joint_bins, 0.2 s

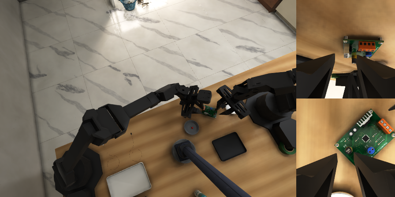R joints 70 -15 144 15 41 137, 113 -223 48, -9 23 -97, 97 22 -4, 18. L joints 70 45 70 55 51 -88, 143 -146 42, -46 -59 -66, 79 -62 0, 23. Camera 16 130 735, 35 -7 -93, -30 -95 -4

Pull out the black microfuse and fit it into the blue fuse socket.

132 134 131 123 115 132 71 131 134 126 137 121 123 92
